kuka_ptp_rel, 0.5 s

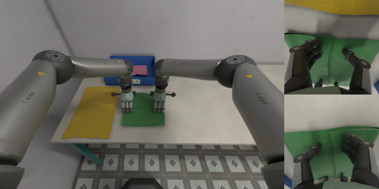R joints 91 12 -117 67 -67 15 -33, 598 -106 28, -8 1 -100, -100 1 8, 56, tips 0 -37 145, 23 37 147, 0 37 146, -23 36 147. L joints 94 8 -124 67 -62 19 -29, 600 91 28, -7 0 -100, 100 -1 -7, 57, tips 0 38 145, 23 -37 146, 0 -37 147, -23 -36 147. Torso joints 741. Base. Head 0 48. Camera 136 0 665, 67 0 -75, 0 -100 0

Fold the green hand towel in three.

R: PTP_REL {A1 1.98, A2 1.52, A3 1.27, A4 3.16, A5 -1.14, A6 -0.79, A7 1.34}
R: GRIP(56.6)
R: SET_thumb({thumb_x 0.0, thumb_y -1.5, thumb_z -0.2})
R: SET_ring({ring_x 0.0, ring_y 1.4, ring_z 0.0})
L: PTP_REL {A1 2.19, A2 1.19, A3 1.11, A4 2.81, A5 -1.14, A6 -0.50, A7 0.70}
L: GRIP(57.1)
